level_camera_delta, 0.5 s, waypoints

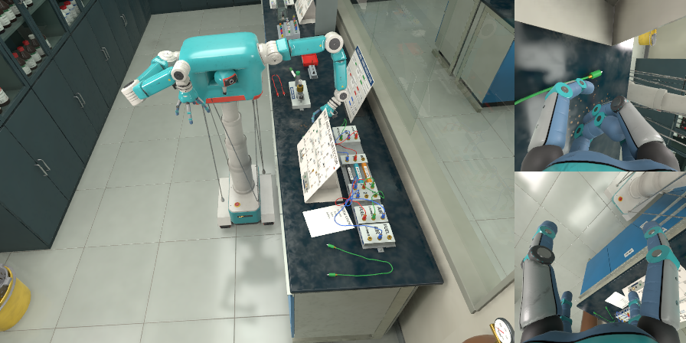R -382 936 1238, 0 100 0, 100 0 3, 126, tips 0 -73 123, 72 0 123, 0 72 123, -72 0 123. L 238 1288 1512, -66 69 -29, -32 -61 -72, 0, tips 0 -18 96, 20 0 123, 0 17 67, -20 0 123. Base. Camera 2226, -6 74 67, 100 8 0

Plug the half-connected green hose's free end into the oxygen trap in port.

R500499500t500500500 L480515490459556484500t500494489i500500500m500501511r499500499
